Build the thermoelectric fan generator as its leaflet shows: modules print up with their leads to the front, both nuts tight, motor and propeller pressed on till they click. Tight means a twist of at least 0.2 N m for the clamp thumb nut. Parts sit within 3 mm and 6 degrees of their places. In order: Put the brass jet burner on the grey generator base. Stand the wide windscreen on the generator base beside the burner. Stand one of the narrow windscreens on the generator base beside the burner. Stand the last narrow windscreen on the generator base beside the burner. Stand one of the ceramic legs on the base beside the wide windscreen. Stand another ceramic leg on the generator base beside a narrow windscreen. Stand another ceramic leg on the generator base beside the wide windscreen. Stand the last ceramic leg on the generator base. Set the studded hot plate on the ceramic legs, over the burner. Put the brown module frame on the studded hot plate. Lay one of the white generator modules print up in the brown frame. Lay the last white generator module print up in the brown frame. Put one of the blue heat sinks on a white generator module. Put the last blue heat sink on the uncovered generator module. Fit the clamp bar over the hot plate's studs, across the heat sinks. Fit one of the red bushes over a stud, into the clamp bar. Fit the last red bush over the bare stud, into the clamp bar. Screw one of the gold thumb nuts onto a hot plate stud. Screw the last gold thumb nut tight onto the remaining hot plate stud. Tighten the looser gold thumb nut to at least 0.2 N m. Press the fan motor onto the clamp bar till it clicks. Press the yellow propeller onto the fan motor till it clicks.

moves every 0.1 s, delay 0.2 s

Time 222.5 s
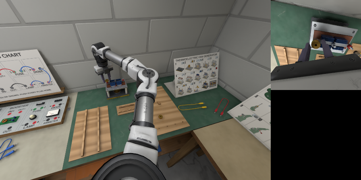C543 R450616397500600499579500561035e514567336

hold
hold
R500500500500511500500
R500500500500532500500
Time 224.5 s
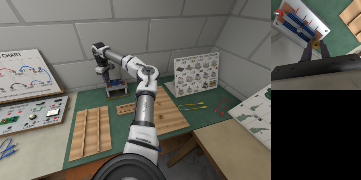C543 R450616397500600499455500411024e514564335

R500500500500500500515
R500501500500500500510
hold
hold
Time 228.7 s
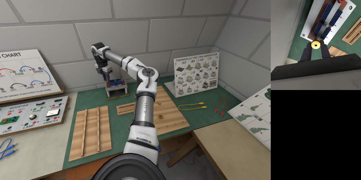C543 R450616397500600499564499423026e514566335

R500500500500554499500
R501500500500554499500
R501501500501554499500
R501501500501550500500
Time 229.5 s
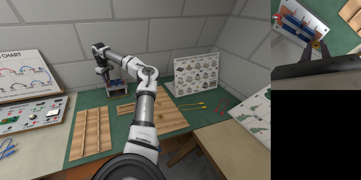C543 R450616397500600499455500411026e514564335

R501500500500500500514
R501500500500500500509
hold
hold
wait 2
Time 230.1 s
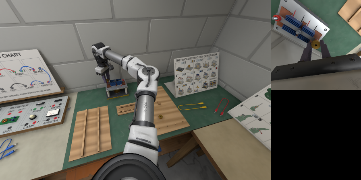C543 R451616397500600499455500411035e515564335

R499500500500488500500
R499500500500468500500
R499500499500452500500
R500500499500447500500
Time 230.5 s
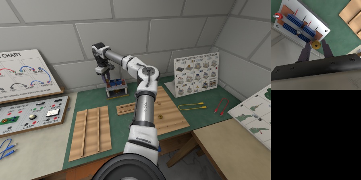C543 R450616397500600499474500404035e514564335

R500500500500446500500
R500500500499446500500
R500500500499446500500
R500500500500446500500
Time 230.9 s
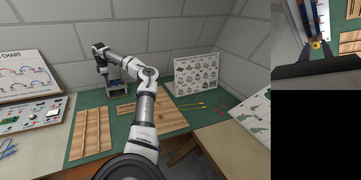C543 R450616397501600499556499417035e514565335

R500500500500446500500
R500500500500446500500
R500500500499446500500
R500500500499446500500
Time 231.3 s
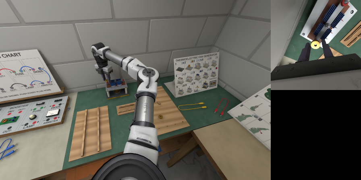C543 R450616397501600500595499470035e514566335

R500500500500446500500
R500500500500446500500
R500500500500458500500
R500500500499478500500
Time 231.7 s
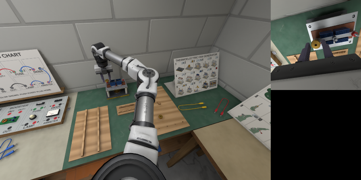C543 R450616397501600500585499553035e514567336

R500500500
hold
hold
R500500500500500500486
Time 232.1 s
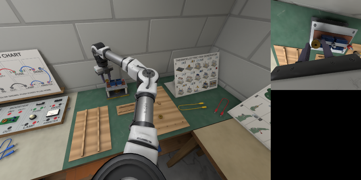C543 R450616397501600499579500562035e514567336

hold
hold
hold
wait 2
R500500500500512500500
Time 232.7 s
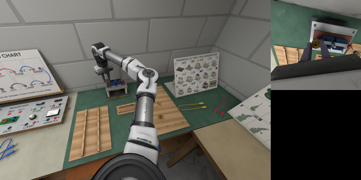C543 R450616397501600499579500562025e514567336

R500500500501532500500
R500500500501548500500
R500500500500553500500
R500500500500554500500
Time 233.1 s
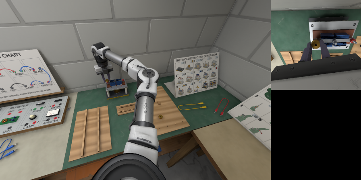C543 R450616397501600500596499527025e514567336

R500500500500554500500
R500500500501554500500e500501501
R500500500500554499500
R501500500500554500500
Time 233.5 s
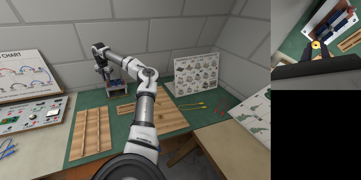C543 R450616397500600499588499453025e514566335

R501501500500555500500
R501501500501555500500
R500501500500554499500
R500501500500554499500
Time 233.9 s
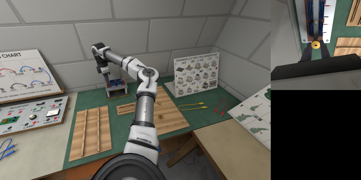C543 R450616397500600500530500405025e515566335

R500501500500554499500
R501500500500543500500
R501500500500522500500
hold
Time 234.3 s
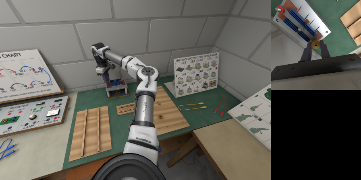C543 R450616397501600499460500408025e514564335

hold
R500500500500500500515
R500500500500500500510
hold
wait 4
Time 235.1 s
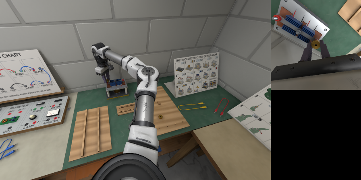C543 R450616397500600499455500411024e514564335

hold
R500500500500497500500
R500500500500479500500
R500500500500459500500
